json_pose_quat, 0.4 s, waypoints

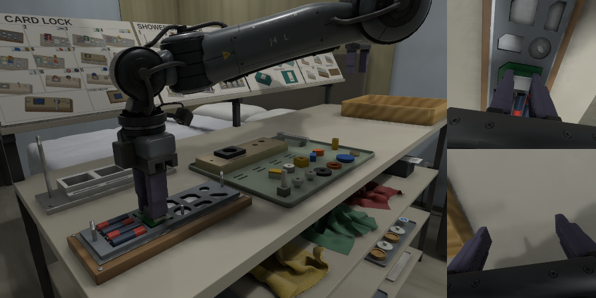R 428 -345 221, 0 0 -100, 0 100 0, 94. L 351 575 50, 0 0 -100, -100 0 0, 25. Base. Camera -42 778 271, 70 -65 -29, -69 -73 -3
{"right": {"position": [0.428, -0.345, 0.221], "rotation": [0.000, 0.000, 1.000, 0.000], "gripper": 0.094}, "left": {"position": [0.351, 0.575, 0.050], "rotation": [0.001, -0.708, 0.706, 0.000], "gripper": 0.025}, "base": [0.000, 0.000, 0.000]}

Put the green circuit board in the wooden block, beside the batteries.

{"left": {"position": [0.351, 0.575, 0.041], "rotation": [0.003, -0.705, 0.709, 0.004], "gripper": 0.016}}
